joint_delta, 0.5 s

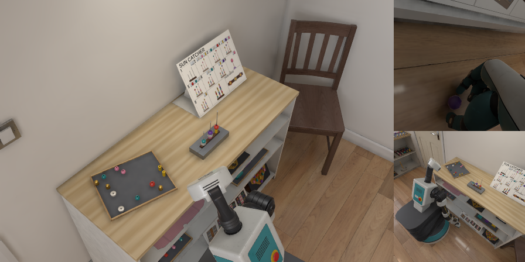R joints 21 13 37 141 18 -91, 250 -326 19, -16 9 -98, 61 -77 -17, 20, tips 15 22 124, 15 71 125, 7 43 74, -9 40 66, -21 39 60. Torso joints 18. Base. Camera -83 588 2063, 39 -58 -72, -83 -56 0

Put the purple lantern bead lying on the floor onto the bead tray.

R503499495496499503492t500506500i500493500m500500500r500500500l500500500 B500500500
